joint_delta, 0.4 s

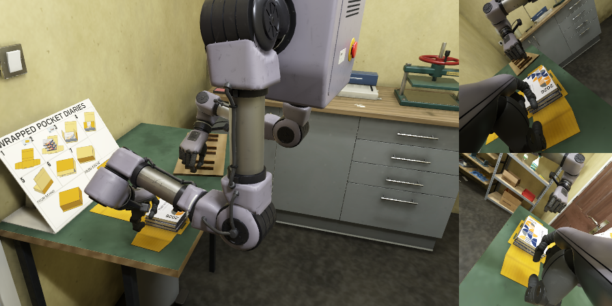R joints 2 3 100 47 -100 -84, 377 -157 923, 0 12 -99, -5 99 12, 11, tips 16 28 109, 23 65 109, 5 44 75, -11 40 66, -27 38 60. L joints -12 3 113 45 -88 -72, 333 155 923, 3 -12 -99, -23 97 -12, 11, tips 16 -28 108, 23 -65 109, 5 -44 75, -11 -40 66, -27 -38 60. Torso joints 635. Base. Camera -219 745 1518, 41 -80 -44, -88 -47 3

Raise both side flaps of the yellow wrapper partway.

R519472397464546427501t500500500i500500500m500500500r500500500l500500500 L496523421524570456501t500501500i500500500m500500500r500500500l500500499 B500500500
